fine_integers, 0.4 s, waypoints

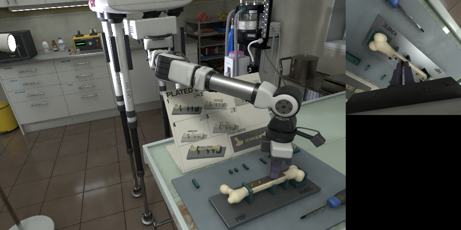R 906 57 90, 0 0 -100, 75 -67 0, 7. Base. Camera 1256 -398 552, -82 35 -45, 43 90 -7
90557,5660,8966,28643,12837,-57,702,0,0,0

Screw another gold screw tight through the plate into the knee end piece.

90643,5608,8866,31307,-1051,-93,0,0,-3,0
